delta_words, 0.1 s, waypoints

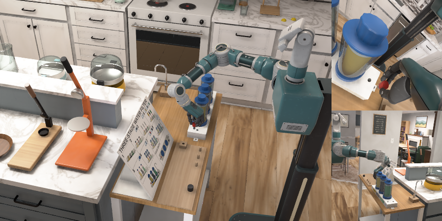R 172 1218 1508, -1 100 0, 97 1 -23, 14, tips 14 29 125, 24 57 126, 6 58 125, -10 41 57, -22 41 52. Base. Camera 2185, 1 60 80, 100 -2 0

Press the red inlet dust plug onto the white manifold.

R right 20 down 5 away 25 cw 1 close 14t503514496i498492497m500494497r500500500l500500500 B500500500
